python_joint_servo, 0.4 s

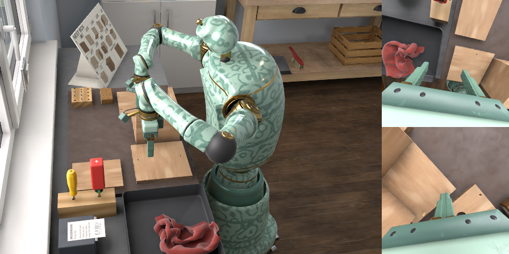R joints 98 55 -86 131 112 -95 44, 430 -167 82, 12 19 -97, 88 -48 1, 0. L joints 136 60 -100 116 155 -124 99, 440 279 237, 0 0 -100, -1 -100 0, 80. Torso joints 217. Base. Camera 586 1482 1215, -19 -78 -59, -98 19 6
right.servo_j([1.716, 0.957, -1.502, 2.284, 1.956, -1.654, 0.760])
right.gripper.move(0.000)
left.servo_j([2.371, 1.050, -1.739, 2.022, 2.710, -2.159, 1.721])
left.gripper.move(0.080)
torso.move(0.217)
base.move(0.000, 0.000, 0.000)

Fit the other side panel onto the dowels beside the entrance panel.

right.servo_j([1.753, 0.962, -1.503, 2.282, 2.005, -1.679, 0.790])
left.servo_j([2.365, 1.020, -1.742, 1.991, 2.729, -2.177, 1.695])
left.gripper.move(0.060)
